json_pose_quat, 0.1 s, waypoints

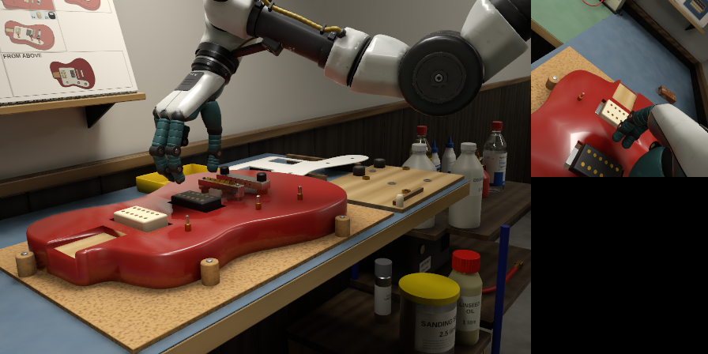R 583 -196 103, 0 0 -100, 43 90 0, 52, tips 15 13 125, 24 80 126, 7 80 125, -10 40 66, -21 39 60. Base. Camera 276 442 258, 29 -93 -24, -96 -29 -4
{"arm": {"position": [0.583, -0.196, 0.103], "rotation": [0.000, 0.219, 0.976, -0.001], "gripper": 0.052, "thumb": [0.015, 0.013, 0.125], "index": [0.024, 0.080, 0.126], "middle": [0.007, 0.080, 0.125], "ring": [-0.010, 0.040, 0.066], "little": [-0.021, 0.039, 0.060]}, "base": [0.000, 0.000, 0.000]}

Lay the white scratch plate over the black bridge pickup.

{"arm": {"position": [0.580, -0.213, 0.113], "rotation": [0.000, 0.256, 0.967, -0.001], "ring": [-0.010, 0.039, 0.066], "little": [-0.021, 0.039, 0.059]}, "base": [0.000, 0.001, 0.000]}
